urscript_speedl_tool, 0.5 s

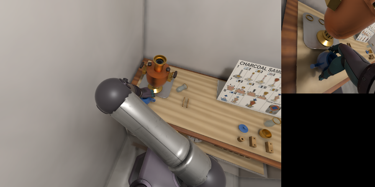R 26 803 450, 0 100 0, 83 0 55, 96, tips 15 -12 123, 21 106 124, 4 106 125, -13 107 122, -28 105 102. Base. Camera 857, 0 86 51, 100 0 0

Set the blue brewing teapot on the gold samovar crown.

speedl(in_tool([0.000, 0.000, 0.001, 0.00, 0.00, 0.00]), a=5)
rq_move(16)
set_thumb([0.000, 0.015, 0.002])
set_index([-0.002, -0.019, 0.002])
set_middle([0.000, -0.014, 0.000])
set_ring([-0.001, -0.014, 0.000])
set_little([0.000, -0.009, 0.003])
set_base([0.000, 0.000, 0.000])
